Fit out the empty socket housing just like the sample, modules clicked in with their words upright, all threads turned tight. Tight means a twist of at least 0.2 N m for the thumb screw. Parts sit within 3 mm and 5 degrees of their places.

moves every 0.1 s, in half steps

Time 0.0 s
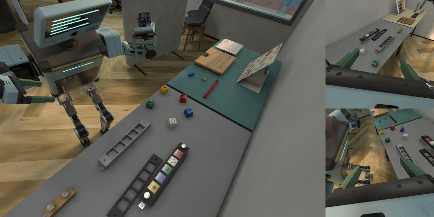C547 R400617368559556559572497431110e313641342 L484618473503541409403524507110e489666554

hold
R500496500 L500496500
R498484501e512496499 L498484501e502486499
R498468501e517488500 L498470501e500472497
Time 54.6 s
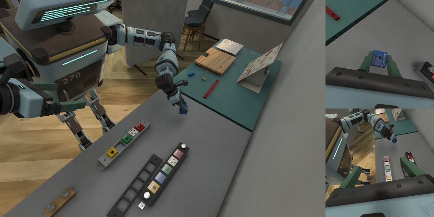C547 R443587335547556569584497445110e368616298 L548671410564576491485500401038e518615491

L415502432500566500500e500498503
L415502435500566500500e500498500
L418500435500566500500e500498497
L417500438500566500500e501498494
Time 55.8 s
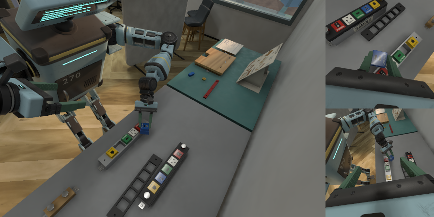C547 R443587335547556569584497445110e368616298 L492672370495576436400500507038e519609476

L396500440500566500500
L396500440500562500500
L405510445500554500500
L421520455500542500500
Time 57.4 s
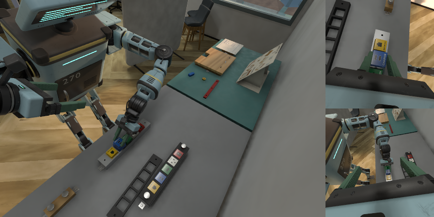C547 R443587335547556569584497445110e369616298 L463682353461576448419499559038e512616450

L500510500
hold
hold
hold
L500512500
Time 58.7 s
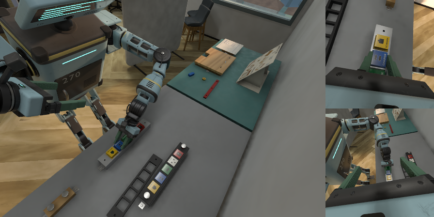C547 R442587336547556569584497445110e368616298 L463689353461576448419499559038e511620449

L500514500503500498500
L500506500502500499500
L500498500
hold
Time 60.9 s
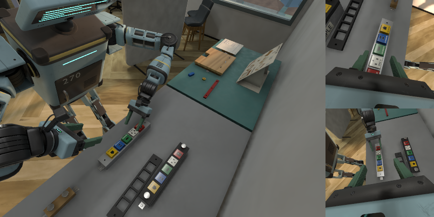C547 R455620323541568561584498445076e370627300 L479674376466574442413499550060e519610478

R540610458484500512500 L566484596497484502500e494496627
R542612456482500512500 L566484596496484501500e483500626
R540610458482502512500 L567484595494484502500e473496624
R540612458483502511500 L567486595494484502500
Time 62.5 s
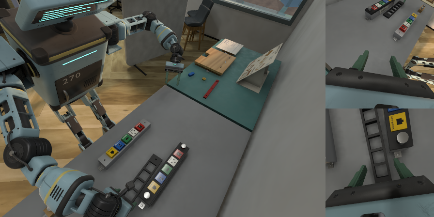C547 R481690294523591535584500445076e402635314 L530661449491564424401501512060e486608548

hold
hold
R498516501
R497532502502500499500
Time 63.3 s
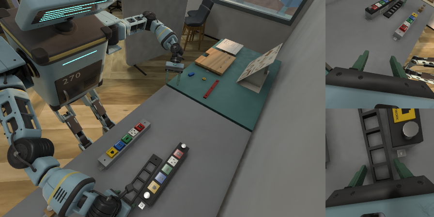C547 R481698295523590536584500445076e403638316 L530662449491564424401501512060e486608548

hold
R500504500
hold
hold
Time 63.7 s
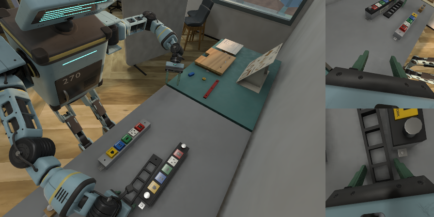C547 R481700295523590536584500445076e403638316 L530662449491564424401501512060e486608548

R500498500500500500460
R500498500500500500460
R500500500500500500460
R499500498500500500460
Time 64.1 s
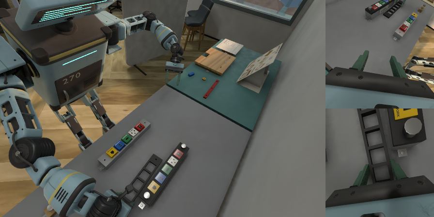C547 R481700295523590536584500445057e403638316 L530662449491564424401501512060e486608548

R500496500500500500490
R500478500500500500490
R500452500500500500490
R498426504
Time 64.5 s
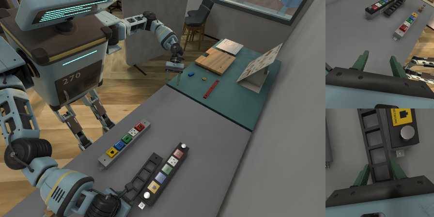C547 R481695295523591535584500445057e401637314 L530662449491564424401500512060e486608547

R494414512
R485424535502502499500
R476442560
R468466582501502502500 L500500500
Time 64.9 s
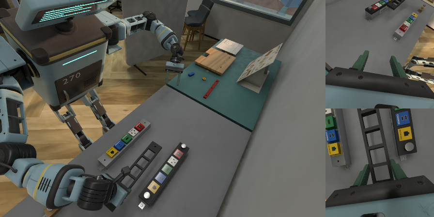C547 R477678305524591535583499444057e391636309 L530662449491564424401500512060e486608547

R463484595501504502500
R461498605
R459500606503502500500
R459500606503502500500
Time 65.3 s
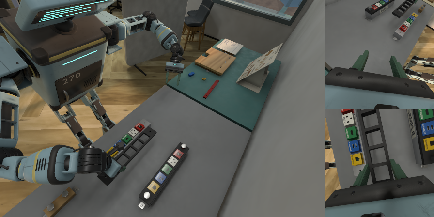C547 R469677324525591534581500442057e380641307 L530661449491564424401500512060e486608547

R461502605503502500500e469528506
R465508597503502500500
R469514583502502499500
R478522559
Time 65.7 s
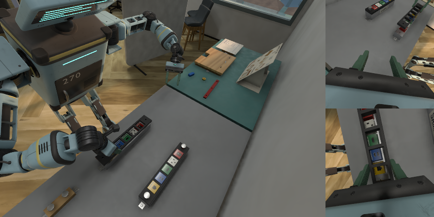C547 R461679347526590534580500440057e374646308 L530661449491564424401500512060e486608547

R490530529
R497526510
hold
hold
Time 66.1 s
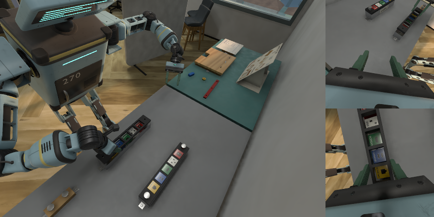C547 R460684349526590534580500440057e373649309 L530661449491564424401501512060e486608547

R500500500
R502506499502500499500
R503510500
R503508500502500499500
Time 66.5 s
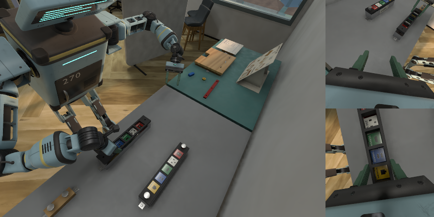C547 R460685349526590535580500440057e373650310 L530661449491564424401501512060e486608547

R500506500
R500508500502500499500
R500508500
R500510500
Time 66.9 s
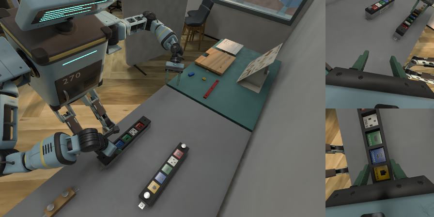C547 R460687349526590535580500440057e372650310 L530661449491564424401501512060e486608547

R500514500
R500516500
R500512500
R500506500
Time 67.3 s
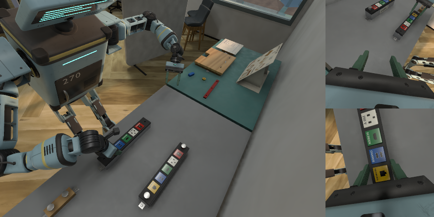C547 R460690349526590535580500440057e372651311 L530661449491564424401501512060e486608547

hold
hold
R500502500500500500519
hold
hold
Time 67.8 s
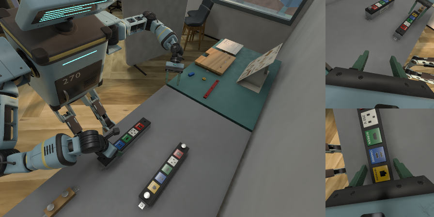C547 R460690349526590535580500440076e372651311 L530662449491564424401500512060e486608547

hold
hold
hold
R496476495500500500466
R488454484498496501500
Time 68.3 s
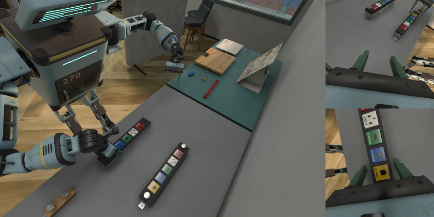C547 R460687348526590535580500441067e372651310 L530662449491564424401500512060e486608547

R466456458495482504500
R443474435492464506500
R427488415485450507500
R421496407479442506500
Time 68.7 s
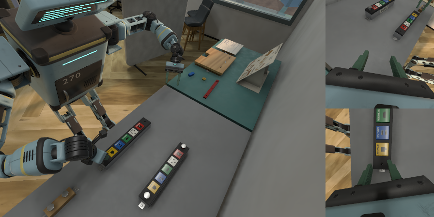C547 R447681333512594532594499466042e366643305 L530661449491564424401501512060e486608547

R421500407478438505500
R423500410478436505500
R426502410478436502500
R429502408478436497500
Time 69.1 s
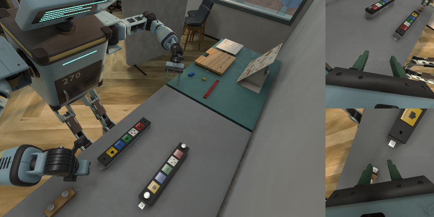C547 R430682313498598519599499514042e356635302 L530662449491564424401500512060e486608547

R428500404477436493500
R428500404478436492500
R433510410481446492500
R438518419485456494500
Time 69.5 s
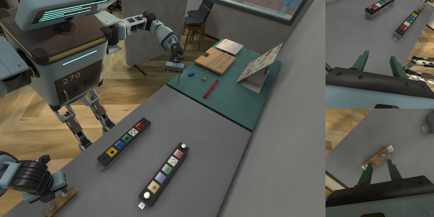C547 R415683292499600503584499554042e341627302 L530661449491564424401501512060e486608547

R456526441492472496500
R473530463496488498500
R488520484
R498506497
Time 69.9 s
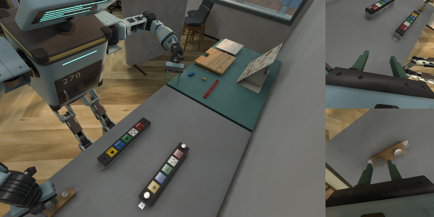C547 R410688285500600500579500562042e335625303 L530661449491564424401501512060e486608547

R500500500500500500500
hold
R500502500
R503512500
R503522500500498500500
R502526499
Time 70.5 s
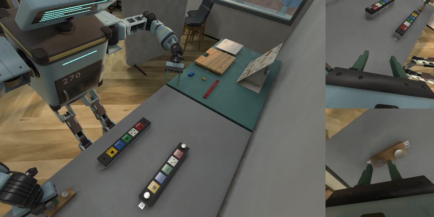C547 R410690285500600500578500562042e335626303 L530661449491564424401501512060e486608547

R499524498
R500520500
R500514500
hold
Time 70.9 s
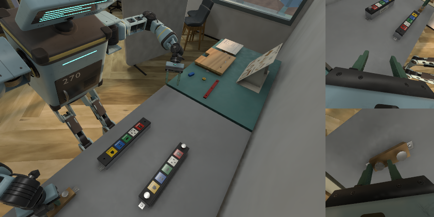C547 R410695285500600500578500563042e336627303 L530661449491564424401501512060e486608547

hold
R500500500
hold
R500500500500500500460
R500500500500500500460
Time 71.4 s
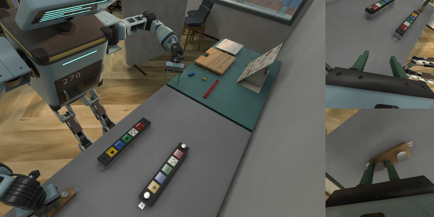C547 R410695285500600500578500563028e336627303 L530661449491564424401501512060e486608547

R500500500500500500465
hold
R500496500
R500484500
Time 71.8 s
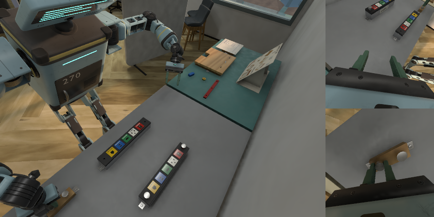C547 R410694285500600500578500563023e336627303 L530662449491564424401501512060e486608547

R500466500
R501450502
R506440508
R525438531
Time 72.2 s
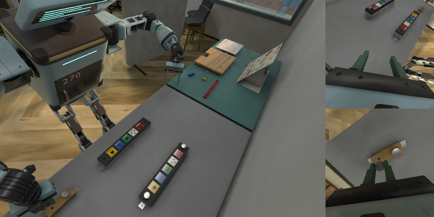C547 R411683287500600500578500562023e335624303 L530661449491564424401501512060e486608547

R546444561
R563466583
R574488597e572526491
R578500601
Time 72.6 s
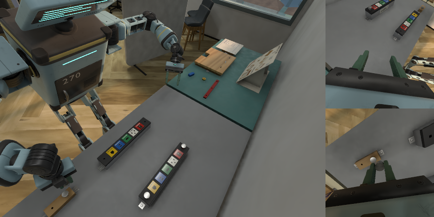C547 R425677306500600500578500562023e346628301 L530661449491564424401501512060e486608547

R580500600
R578500601
R578500601
R579500603e606510515
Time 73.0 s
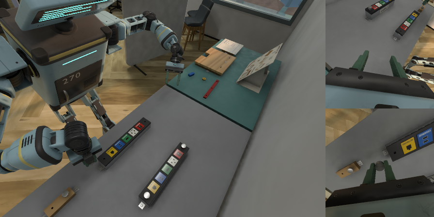C547 R443677328500600500578500562023e368636302 L530662449491564424401501512060e486608547

R579500603e611490517
R578498601e610486525
R578500601e610494538
R578498601e609486544
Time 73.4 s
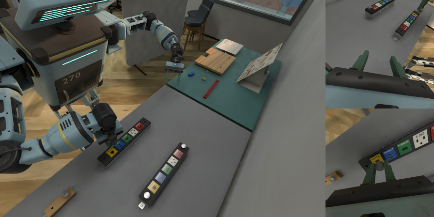C547 R460677350500600500578500562023e392634308 L530661449491564424401501512060e486608547

R579500603e606486553
R578498601
R578498601
R578500601
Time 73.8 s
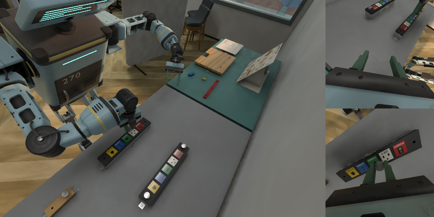C547 R477676372500600500578500562023e415632322 L530661449491564424401501512060e486608547

R577500600502500499500
R569504593
R561508580
R544518555
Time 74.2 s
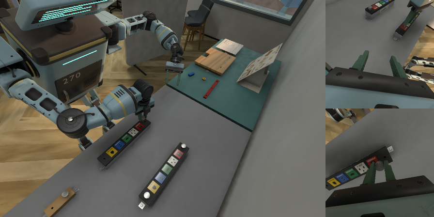C547 R491678392500600500578500562023e430630341 L530662449491564424401501512060e486608547

R524524530
R507520509
hold
hold
